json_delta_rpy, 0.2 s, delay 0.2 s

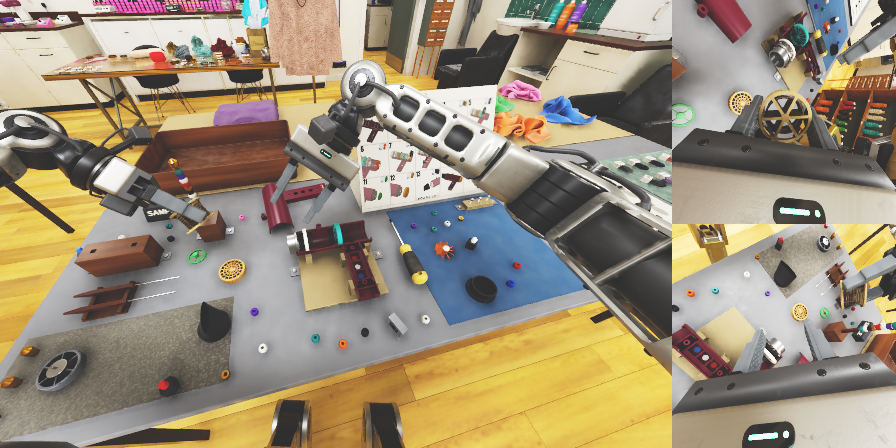R 406 83 192, -37 55 -75, 22 84 50, 54. L 398 259 172, 0 -75 -67, -54 -56 63, 57. Base. Head 1 47. Camera 120 2 455, 68 2 -73, 2 -100 0

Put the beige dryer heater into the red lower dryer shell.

{"left": {"position": {"x": -5.3, "y": -44.7, "z": -9.2}, "rotation": {"roll": -8.9, "pitch": -8.3, "yaw": -5.0}, "grip": 0.47}}
